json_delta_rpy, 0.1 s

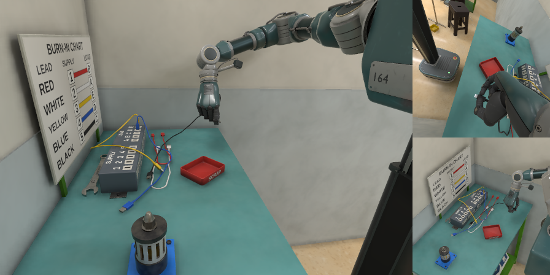R 337 -394 927, -21 -19 -96, 26 94 -24, 2, tips 19 34 107, 19 56 108, 7 45 63, -11 43 56, -22 42 51. Base. Camera 516 367 1194, -17 -91 -39, -98 17 4

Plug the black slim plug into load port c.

{"arm": {"position": {"x": -11.4, "y": 1.3, "z": -6.5}, "rotation": {"roll": 2.2, "pitch": 1.9, "yaw": 2.8}, "grip": 0.00}}
